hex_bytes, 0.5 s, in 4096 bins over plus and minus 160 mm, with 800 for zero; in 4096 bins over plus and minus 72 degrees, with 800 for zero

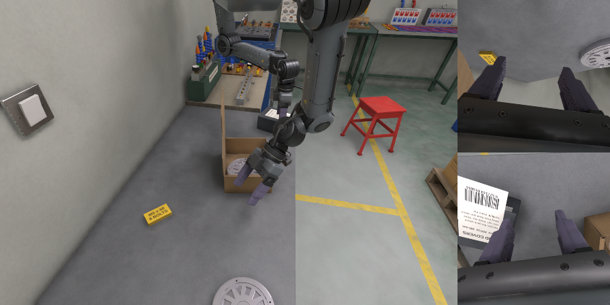R 232 546 954, 0 100 1, -5 1 -100, 60. L 50 530 491, -54 78 -30, 41 -6 -91, 76. Base. Camera 671, 0 62 78, 100 0 0

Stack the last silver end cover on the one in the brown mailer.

8008008008008008005D8645D00A8A7408157092FB800800800
